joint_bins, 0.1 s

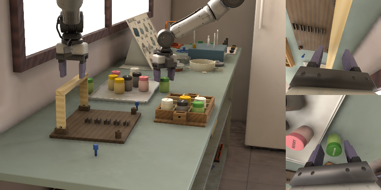R joints -25 25 -28 93 10 -60 60, 150 -246 62, 0 0 -100, -48 -88 0, 58. L joints -13 54 -45 114 26 -65 -18, 198 310 179, 0 0 -100, 93 36 0, 55. Torso joints 673. Base. Camera -806 1523 539, 50 -83 -27, -85 -52 2

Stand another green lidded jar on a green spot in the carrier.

128 128 128 128 127 128 129 91 128 128 128 128 128 128 128 149 128 128 128 128
